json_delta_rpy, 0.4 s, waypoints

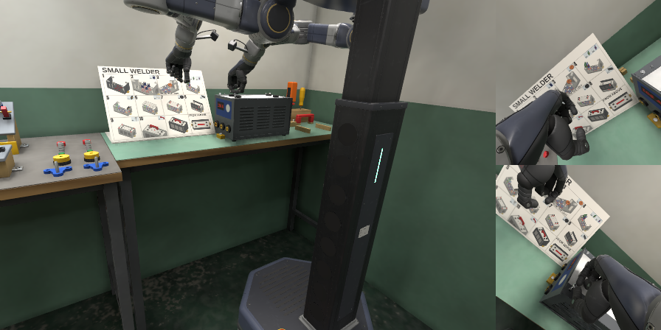R 383 122 1005, 0 0 -100, 100 8 0, 0, tips 18 36 106, 19 54 108, 6 44 64, -10 42 58, -22 41 52. L 467 306 1037, 0 0 -100, -100 -1 0, 16, tips 17 -25 106, 17 -69 107, 7 -43 74, -10 -41 66, -21 -39 60. Base. Camera -550 689 1104, 78 -53 -34, -55 -83 5

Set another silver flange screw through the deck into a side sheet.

{"right": {"position": {"x": 0.3, "y": -0.2, "z": -2.9}, "rotation": {"roll": -0.3, "pitch": -0.5, "yaw": 0.1}, "thumb": {"thumb_x": 0.5, "thumb_y": 4.1, "thumb_z": -1.9}, "index": {"index_x": 0.5, "index_y": -3.6, "index_z": -2.8}, "middle": {"middle_x": 0.0, "middle_y": 0.2, "middle_z": 0.7}, "ring": {"ring_x": -0.2, "ring_y": 0.3, "ring_z": -0.1}, "little": {"little_x": 0.4, "little_y": 0.0, "little_z": 0.0}}, "left": {"position": {"x": 0.0, "y": -0.2, "z": 0.1}, "thumb": {"thumb_x": 0.0, "thumb_y": 0.1, "thumb_z": 0.0}, "index": {"index_x": -0.3, "index_y": -0.1, "index_z": 0.9}, "middle": {"middle_x": 0.0, "middle_y": -0.3, "middle_z": -0.2}, "ring": {"ring_x": -0.1, "ring_y": -0.2, "ring_z": -0.6}, "little": {"little_x": 0.3, "little_y": 0.1, "little_z": -0.1}}, "base": {"forward": -0.3, "left": -0.1, "turn_left": 0.0}}
